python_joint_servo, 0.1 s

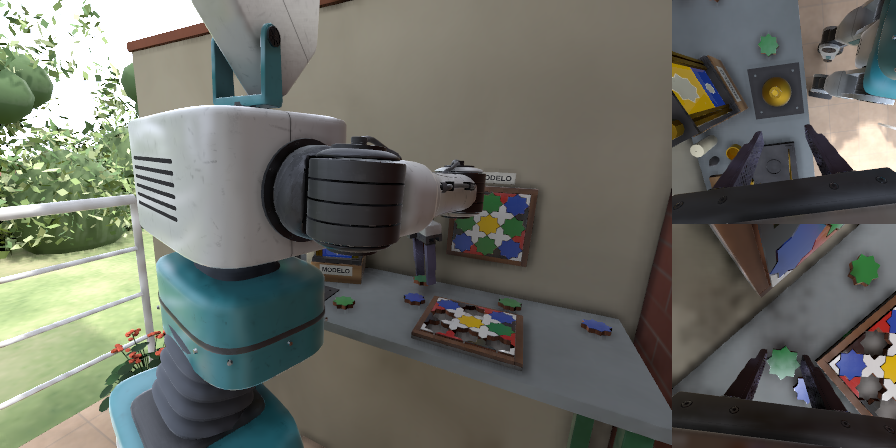R joints 87 -5 -93 43 -99 84 -99, 604 -7 48, 12 -8 -99, -54 -84 0, 57. L joints 101 71 -77 135 109 -103 -5, 298 268 190, 0 0 -100, -95 -30 0, 70. Torso joints 381. Base. Camera -179 -454 390, 67 71 -22, 73 -69 2
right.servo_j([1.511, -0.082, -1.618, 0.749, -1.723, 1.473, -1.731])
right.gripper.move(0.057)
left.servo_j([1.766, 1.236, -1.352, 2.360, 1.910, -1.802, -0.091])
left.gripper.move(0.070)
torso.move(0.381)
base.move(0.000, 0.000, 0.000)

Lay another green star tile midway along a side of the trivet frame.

right.servo_j([1.528, 0.100, -1.617, 1.059, -1.720, 1.499, -1.623])
right.gripper.move(0.047)
left.servo_j([1.767, 1.236, -1.351, 2.361, 1.910, -1.803, -0.089])
